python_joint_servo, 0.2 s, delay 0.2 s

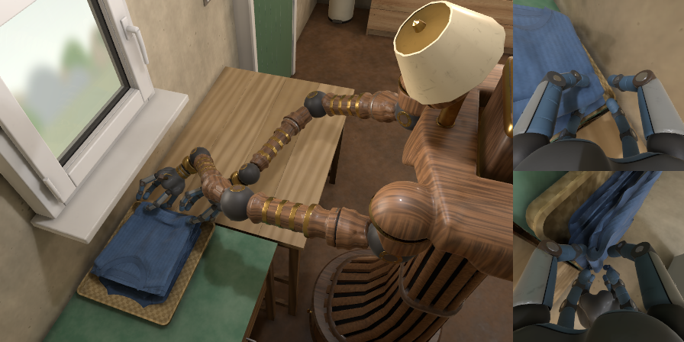R joints 32 63 -102 100 6 -35 81, 793 129 866, 69 59 -42, 50 3 87, 58, tips 0 -41 179, 36 0 179, 0 36 179, -36 0 179. L joints 1 81 -115 49 36 -82 -86, 980 133 869, 62 64 -46, 55 7 83, 55, tips 0 37 179, 36 0 179, 2 -38 179, -36 0 179. Torso joints 282. Base. Camera 187 804 2135, 26 -58 -77, -94 -35 -6
right.servo_j([0.560, 1.107, -1.784, 1.747, 0.106, -0.619, 1.422])
right.gripper.move(0.058)
right.move_thumb(0.000, -0.041, 0.179)
right.move_index(0.036, 0.000, 0.179)
right.move_middle(0.000, 0.036, 0.179)
right.move_ring(-0.036, 0.000, 0.179)
left.servo_j([0.013, 1.407, -2.000, 0.856, 0.622, -1.437, -1.501])
left.gripper.move(0.055)
left.move_thumb(0.000, 0.037, 0.179)
left.move_index(0.036, 0.000, 0.179)
left.move_middle(0.002, -0.038, 0.179)
left.move_ring(-0.036, 0.000, 0.179)
torso.move(0.282)
base.move(0.000, 0.000, 0.000)

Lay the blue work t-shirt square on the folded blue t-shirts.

right.servo_j([0.601, 1.090, -1.792, 1.798, 0.085, -0.670, 1.422])
right.gripper.move(0.059)
right.move_thumb(0.000, -0.039, 0.179)
right.move_index(0.039, 0.000, 0.179)
right.move_middle(0.000, 0.040, 0.179)
right.move_ring(-0.039, 0.000, 0.179)
left.servo_j([-0.003, 1.412, -2.013, 0.877, 0.623, -1.431, -1.477])
left.gripper.move(0.071)
left.move_thumb(0.000, 0.040, 0.179)
left.move_index(0.039, 0.000, 0.179)
left.move_middle(-0.006, -0.051, 0.182)
left.move_ring(-0.038, 0.000, 0.179)
base.move(0.000, 0.000, -0.001)
